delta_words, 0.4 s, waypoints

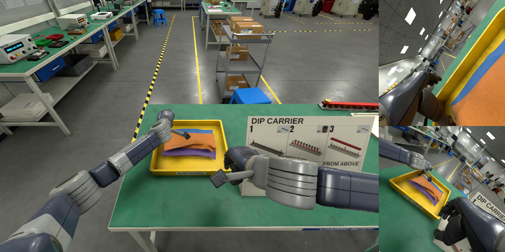R 122 431 257, -4 100 8, -9 -9 99, 31, tips 15 24 124, 21 70 125, 4 70 125, -13 70 122, -27 73 109. L -111 572 622, -21 87 45, -20 42 -89, 96, tips 15 15 122, 21 -105 124, 4 -106 125, -12 -107 122, -28 -103 103. Base. Head 0 43. Camera 613, 0 68 73, 100 0 0

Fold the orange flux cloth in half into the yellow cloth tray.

R away 1t500500500i500500500m500500500r500500500l500500500 L down 3 away 7 tipaway 0t503497501i500500500m500500500r500500500l500498500 B500500500 E501500
